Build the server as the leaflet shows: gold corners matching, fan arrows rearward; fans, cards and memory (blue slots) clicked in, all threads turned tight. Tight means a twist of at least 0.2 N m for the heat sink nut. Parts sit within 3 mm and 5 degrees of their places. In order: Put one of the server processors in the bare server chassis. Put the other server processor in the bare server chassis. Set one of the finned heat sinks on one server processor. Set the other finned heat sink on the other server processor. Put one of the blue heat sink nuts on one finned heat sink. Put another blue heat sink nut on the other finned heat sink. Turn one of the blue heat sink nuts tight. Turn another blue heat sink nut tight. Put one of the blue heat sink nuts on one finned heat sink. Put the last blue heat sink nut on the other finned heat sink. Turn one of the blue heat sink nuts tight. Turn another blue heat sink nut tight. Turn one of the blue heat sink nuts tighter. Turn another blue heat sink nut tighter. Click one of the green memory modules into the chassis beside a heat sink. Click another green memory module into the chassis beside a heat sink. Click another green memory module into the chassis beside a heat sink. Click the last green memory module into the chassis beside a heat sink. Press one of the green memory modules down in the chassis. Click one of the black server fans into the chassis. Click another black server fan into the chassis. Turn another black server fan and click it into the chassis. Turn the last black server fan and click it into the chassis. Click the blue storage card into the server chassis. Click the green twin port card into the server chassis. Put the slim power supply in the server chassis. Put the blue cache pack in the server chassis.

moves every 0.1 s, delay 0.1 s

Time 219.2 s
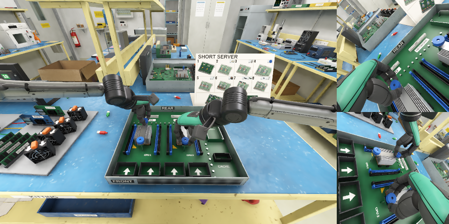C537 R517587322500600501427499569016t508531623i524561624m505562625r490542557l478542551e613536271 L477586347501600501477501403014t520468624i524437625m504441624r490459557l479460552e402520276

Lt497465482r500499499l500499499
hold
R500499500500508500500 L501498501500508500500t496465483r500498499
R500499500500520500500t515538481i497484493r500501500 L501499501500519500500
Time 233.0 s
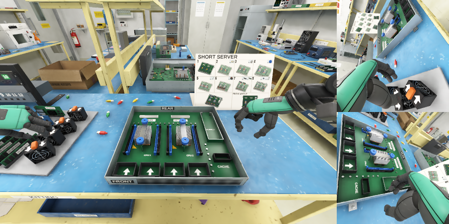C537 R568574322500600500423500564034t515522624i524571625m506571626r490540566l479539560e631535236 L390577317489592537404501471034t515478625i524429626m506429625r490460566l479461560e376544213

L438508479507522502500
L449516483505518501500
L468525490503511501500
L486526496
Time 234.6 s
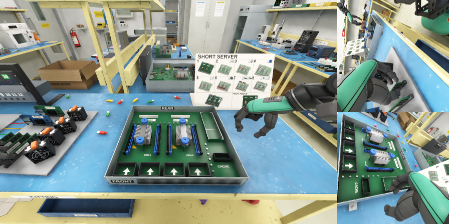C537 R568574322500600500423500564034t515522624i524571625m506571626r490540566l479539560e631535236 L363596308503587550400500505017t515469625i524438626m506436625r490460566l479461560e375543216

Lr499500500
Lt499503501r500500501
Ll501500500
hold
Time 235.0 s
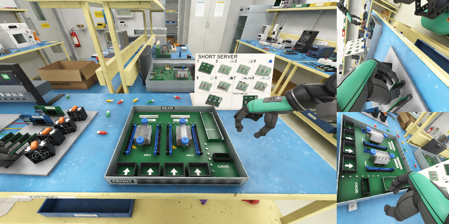C537 R568574322500600500423500564034t515522624i524571625m506571626r490540566l479539560e631535236 L363597308503587550400500505014t515467624i524438625m506438625r490460566l479461560e375543216

hold
L500499500
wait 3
R488501512499493503500t500505500i500496501m500494500 Lt500495500i500504501m500505500
R475502525498486506500i500490501
R463504537496481508500t500505500i500496500m500494500e481496558 Lt500495500i500505500m500505500
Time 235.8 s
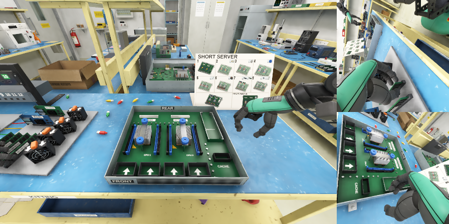C537 R567574324499600500421499561033t515523624i524571625m506570626r490540566l479539560e630535239 L363597308503587550400500505013t515467624i524439625m506439626r490460567l479461560e375543216

R457505543495478509500t500504500i500494500m500495500 Lt500495500i500507500m500505500
R453505547495476509500t500504500 Lt500495500i500507500m500505500
R453505546494476509500t500504500i500497500 L500498500t500497500m500506500
R458505541494479508500t500506499i499496499m500496499 L500491500t500494498i499504498m500503498r500500499
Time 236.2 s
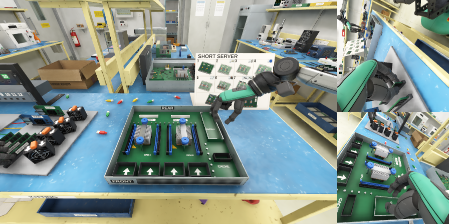C538 R549576340488599490407492535019t515529624i524563626m506563626r490540566l479539560e618534265 L363597307503587550400500505002t515462625i525445627m506445626r490460567l479461560e375543216

R463505537495482507500t500501500i500500499m500499500 L500483500t502483493i497508496m500506496r500500497l500500498
R471507529496486505500t500501500 L501470500t503474488i496511494m499510493l500500497
R480510520497490503500t500499500 L502455500t503474488i497512494m499511493r500500497l501500497
R490508511499495502500 L516453501i497514494m499513493r500500497l501499497
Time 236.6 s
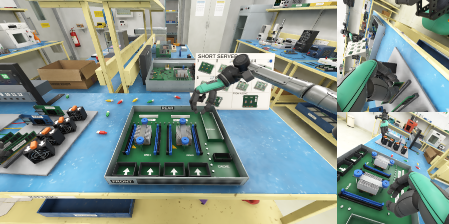C538 R533578354483596478402485509014t515532624i524561625m506561625r490540566l479539560e593539287 L364590307502587550400500505000t515460624i524446626m506446626r490460564l479461558e375543215

R497504504 L537462503r500500497e502506491
L554477504r500500497l500500498e502508489
L562489505r500500497l500500498e502507490
L564498504500499499500e502506491
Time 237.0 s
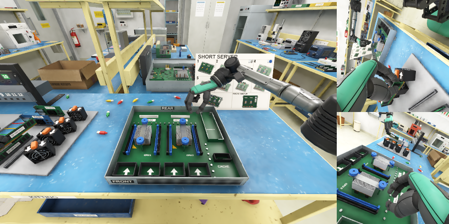C537 R530581357482595476402483505015t515532624i524562625m506561626r490540566l479539560e585540291 L376575309502587550400499505000t515459624i524446626m506446625r490460561l479460555e376545212

L565501505r500499497l500499498e501503495
L565500505e500500499
R500500500 L566500504e499498504
L566499504501500498500r499499499l500499499
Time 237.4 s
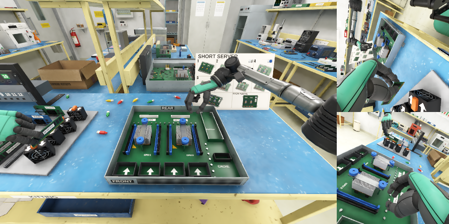C537 R530581357483595476402483505015t515532624i524562625m506561626r490540566l479539560e585540291 L403574311501587549400499503000t515459624i524446626m506446625r490460558l479460553e376545210

L566500504
L565501504
L566501504500500499500r500499499l500499499
L566500505500499499500
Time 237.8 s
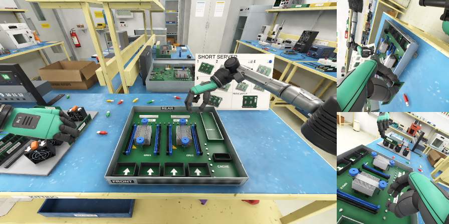C537 R530581357483595476402483505015t515532624i524562625m506561626r490540566l479539560e585540291 L429574313501587550400500503000t515459624i524446626m506446625r490459557l478459552e375542216

L566500505
L566500504
L566500504e510475552
Re499498500 L566500504e517471555
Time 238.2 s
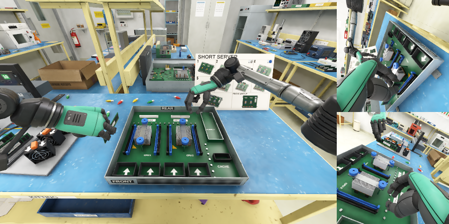C537 R530581357483596476402483505015t515532624i524562625m506561626r490540566l479539560e585540291 L456574315501587550400500502000t515459624i524446626m506446625r490458556l478458551e376534233

L566500504501500499500e526468558
L566502504
L566501505
L566500505500499499500
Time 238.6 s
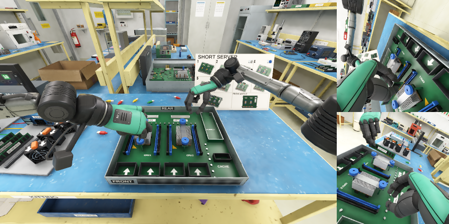C537 R530581357483595476402483505015t515532624i524562625m506561626r490540566l479539560e585540291 L483574317501587550400500501000t515459624i524446626m506446625r490458556l478458551e385522256

L566500504e550482549
L566501504e555486544
L566501505e558492539
L559511504e552500532
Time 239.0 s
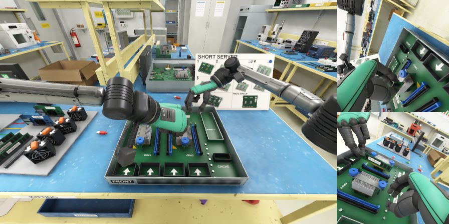C537 R530581357483596476402483505015t515532624i524562625m506561626r490540566l479539560e585540291 L510574319500587550400501500000t515459624i524446626m506446625r490458556l478458551e405514277

L546524503501500499500
L528532502
L512529501
L503519500
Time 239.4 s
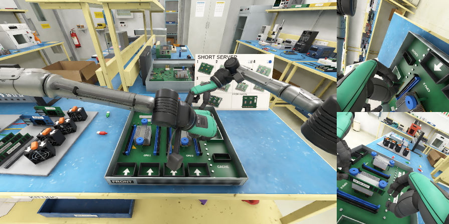C537 R530581357482595476402483505015t515532624i524562625m506561626r490540566l479539560e585540291 L529582320501587550400501500000t515459624i524446626m506446625r490458556l478458551e423517288

L500509500
hold
hold
hold
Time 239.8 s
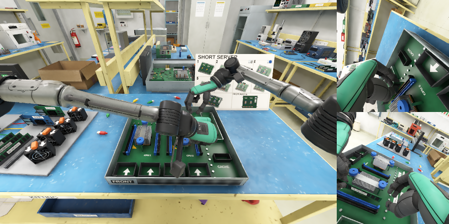C537 R530581357483596476402483505015t515532624i524562625m506561626r490540566l479539560e585540291 L530587321501586550400502500000t515459624i524446626m506446625r490458556l478458551e425521289

L501503499502501498500
R500500499 L501506499503501496500
R500504494 L501507498503501495500
R500509489 L500505499503501496500
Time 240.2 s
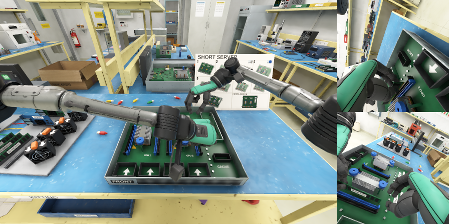C537 R530581357483596476402483505015t515532624i524562625m506561626r490540566l479539560e585540291 L530589321505585553400505501000t515459624i524446626m506446625r490458556l478458551e424523289

R500514485499500500500 L500502499503501498500
R500516483
R500515485
R501511490 L500500500
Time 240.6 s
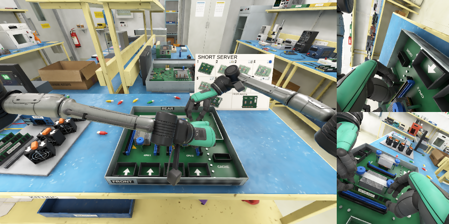C537 R530587351483595475402483505015t515532624i524562625m506561626r490540566l479539560e591543288 L530589321508583555400508502000t515459624i524446626m506446625r490458556l478458551e422527289

R500506495
hold
hold
hold
Rt500504501i500497501m500494500
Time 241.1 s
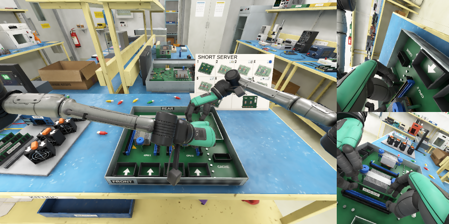C537 R530590349483595475402483505015t515532624i524562625m506561626r490540566l479539560e594544286 L530590321507583555400508502000t515459624i524446626m506446625r490458556l478458551e422527289

hold
Rt500504500i500496500
Rt500506500i500493500m500494500
Rt500506500m500495500
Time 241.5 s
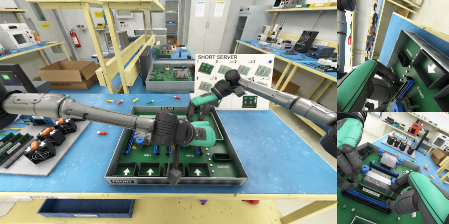C537 R530590349483595475402483505006t515536625i524559626m506555626r490540566l479539560e594544286 L530590321507583555400508502000t515459624i524446626m506446625r490458556l478458551e422527289

Ri500494500
Rt500506498i499497499m500496498 Lt504476489i496514494r500499499
Rt501515494i498494497m500492495r500501498l500500498
Rt503524489i497490495m499488493r500500497l501500497
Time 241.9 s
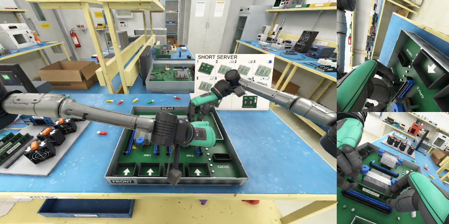C537 R530590349483595475402483505001t515538625i524554626m506553627r490540566l479539560e594544286 L530590321507583555400508502000t515459624i524446626m506446625r490458556l478458551e422527289

Rt503526488i497489495m499487492
Rt503526488i497488495m499486492r500500497l501501497
Rt503525489i498488495r500500497
Rl501501498
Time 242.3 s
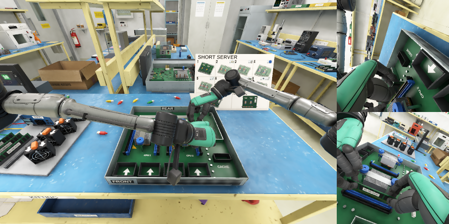C537 R530590349483595475402483505000t516540624i523553625m509553626r490540562l479539556e594544286 L530590321507583555400508502000t515459624i524446626m506446625r490457555l478458551e422527289

Rm496486492r500500497l500500498
Rt501519493i498492497m496489494l500500498 L500500500
Rt501518493i498493497r500501497l500500498
Rm500490495l500501498
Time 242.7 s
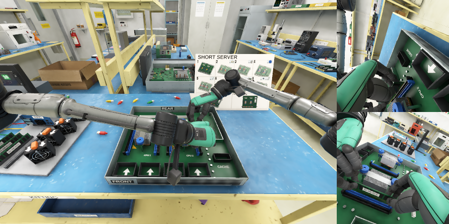C537 R530590349483595475402483505000t515539624i524553625m505553626r490540559l479540553e594544286 L530590321507583555400508502000t515459624i524446626m506446625r490457555l478458551e422527289

Rt502519493i498492497m500489495r500501498
hold
R500501500t502520492i497491497m500489494r499501499l500501499 L500501500
R500504500t502521491i497491496 L500504500499500500500
R500507500499501500500m500488493r499501499e499499501 L500507500
R500509501t502522491i498490496r500501499 L500508500
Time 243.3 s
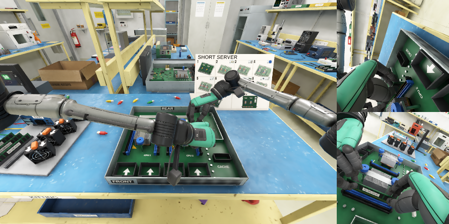C537 R530591349483595475402483505000t516539624i523553625m506553626r490542557l478542551e594545286 L530591321507584554400508502000t515459624i524446626m506446625r490457555l478458551e422527290

R499508501 L500508500e501502501
R499507500t502523490m499487493 L500507500
R500505499r500501500 L500505499
Rt502525489m497486492
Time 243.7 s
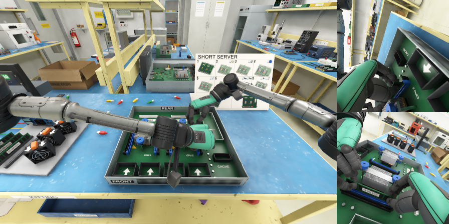C537 R530594349482595475402483506000t516539624i524553625m509553626r490542556l478542551e593545286 L530593321508583555400508502000t515459624i524446626m506446625r490457555l478458551e422528290

Ri497489495m496485491
hold
hold
R500503500m501487493 L499503500
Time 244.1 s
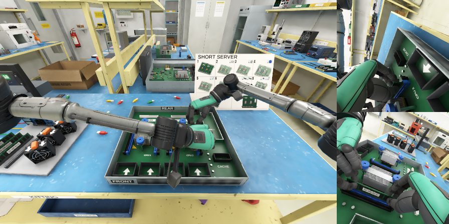C537 R530594349482595475402483506000t515540624i523553625m503552625r490543556l478542551e593545287 L530593321508583555400508502000t514460624i524446626m506446625r490457555l478458551e422528290

R500505500 L499504500
R500507500 L499506499
R500508499 L500507499
R500507499 L500506499
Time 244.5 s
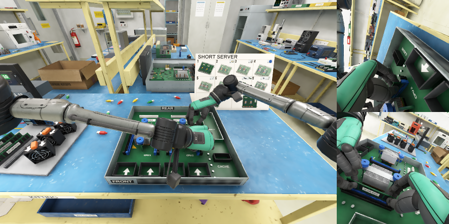C537 R530595349482595475402483506000t516540624i523553625m507553626r490543556l478542551e593546286 L530595321508584554400508502000t514460624i524446626m506446625r490457555l478458551e422529290

R500507499 L500508499
R500509499 L500511499
R500510499i498490496m498486492 L499512499
hold
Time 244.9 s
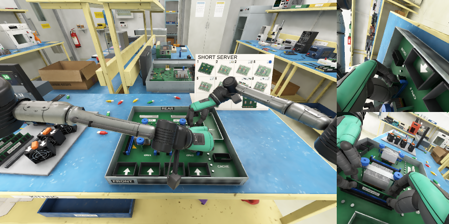C537 R530597350482595475402483506000t516539624i523553625m507553626r490543556l478542551e593547287 L531595321508583555400508502000t513459624i523447625m506446625r490457555l478458551e422531291

hold
R500506499 L500507500t505475489
R500502500 L500499500
R500501500 L500498500
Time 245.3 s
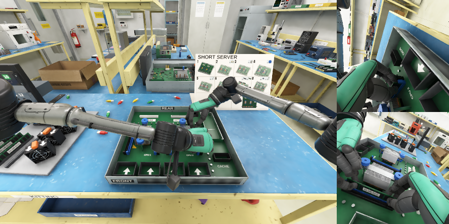C537 R530597349482595475402483506000t515540624i524553625m503552625r490543556l478542551e593547287 L530597321508583555400508502000t513459624i523446626m506446625r490457555l478458551e422531291

R500499500t502525489 L500496500
R500498500 L500495500
R500498500
L500495500
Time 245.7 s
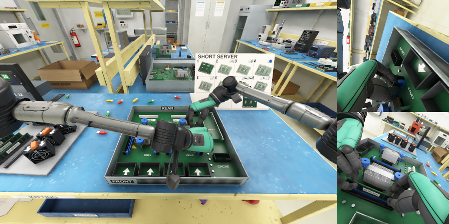C537 R530596349483595474402484506000t515540624i524553625m503552625r490543556l478542551e593547286 L530596320507584554400508502000t514459624i524446626m506446626r490457555l478458551e422530290

R500498500
hold
R500498500
Rt501519492i498492497m502489494 Lt502481493i498511496m500510495
Rt500507498i499497499m501496498 Lt500494498i499504499m500503499
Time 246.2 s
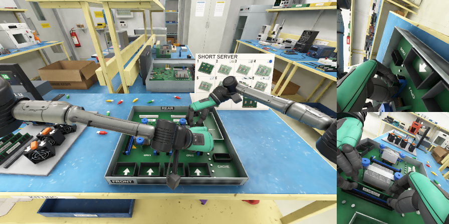C537 R530596349483595474402484506000t515540624i524553625m503552625r490543556l478542551e593547286 L530596321507584554400508502000t514459624i524446626m506446626r490457555l478458551e422530290

Rt500499500i500501500m499500500 Lt500501500i500499500m500499500
Rt499499500i500501500m498501500 Lt500501500i499499500
Rt500499500i500502500m499502500 Lt500501499i499498499m499498499
Rt500499500i500502500m499502500 Lt500502499i500498499m499498499
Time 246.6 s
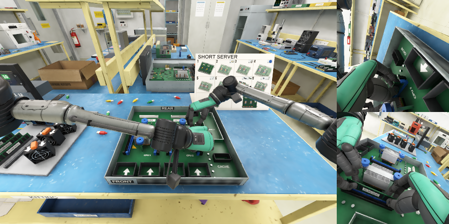C537 R530596349482595475402483506002t515537625i524555626m503554626r490543556l478542551e593547286 L530595321508583555400508502002t514462624i524444626m506444626r490457555l478458551e422530290

Rt500498500i500503500m499503500 Lt500503500i500497500m500497500
Lm500498500
Ri500502500m501502500r500499502l500499501 Li500498500r500501504l500502503
Rm502502500r500497503l500498504 Ll500501503
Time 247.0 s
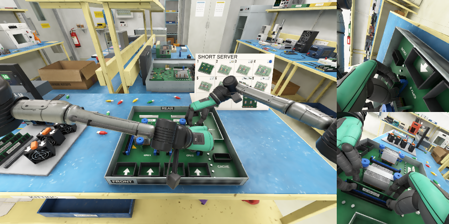C537 R530596349482595475402483506007t515536625i524558626m503557626r490543556l478542551e593547286 L530595321507584554400508502008t514464624i524442626m506441625r490457555l478458551e422530290

Rm503501500r500497505l500499503 Lr500502507l501502506
Rr500499506l501499505 Lt501500500r500501504l501501503
Rr500500505 Ll500500502
Rr500499503l501499504 Lr500500502l500500502
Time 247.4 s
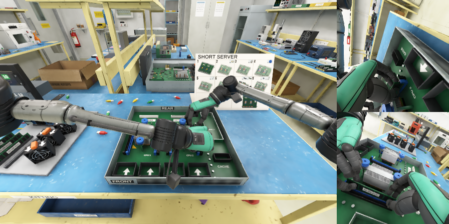C537 R530596349482595475402483506008t515535625i524559626m505558626r490540561l478540555e593547286 L530595321507584554400508502009t514465624i524441625m506441625r490459562l479460556e422530290

Rr500500502 L500498500r500500502
Rr500500502l500500502 L501489500r500500502
L499477500m501500500r500500502l500500501
Rl500500501 L491463500498498500500l500500501
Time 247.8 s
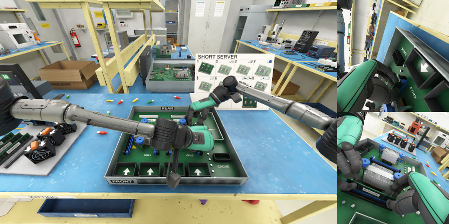C537 R530596349482595475402483506009t515535625i524559626m506558626r490540565l479539559e593547286 L530594321507584554400508502009t515465624i524441625m506441625r490459564l478460558e422529290

R500498499 L479455501496496500500
R500490499e501500500 L460465501493491501500r500500501e469469477
R499480499e503490500 L444482501490488501500l501501501e459481471
R496467497502500499500e507481498 L436493501488486500500
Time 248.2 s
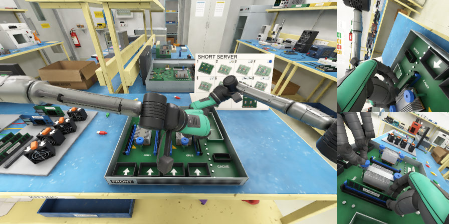C537 R530595349482595474402483506009t515535625i524559626m506558626r490540566l479539560e593546286 L521579321504586550400507495009t515465624i524441625m507441625r490459566l478460559e414517284

R492458493506500498500e513478495 L434496502488485500500
R481463482513501496500e523480487 L437496501488486500500
R470476470519501494500e528482481 L440497500489487500500
R461486461525501493500e526481480 L439497501489487499500
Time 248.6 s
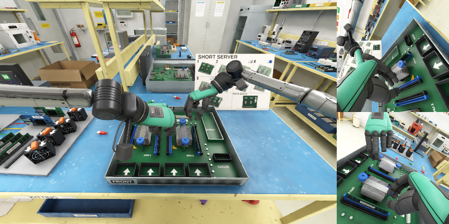C537 R526580346485598483401486505009t515535625i524559626m506558626r490540566l479539560e599538283 L495577320496593536403506475009t515465624i524441625m507441625r490459566l479461560e396516269

R456491457528501493500e520479483 L435498502488486498500
R453495455529502493500 L432498502488485497500
R454496456529501493500 L432498502488485497500
R460496462526500495500 L432497502488485497500
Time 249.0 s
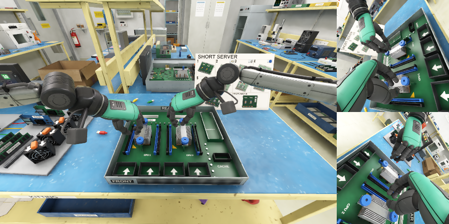C537 R510576331496598522400495504009t515535625i524559626m506558626r490540566l479539560e607529277 L469575320495598520410504456009t515465624i524441625m507441625r490459566l479461560e382523251

R469498470520500496500 L433498502489486497500
R482498482512501498500 L441499501490488497500
R493499493 L453500501492490497500
L471500501495493498500
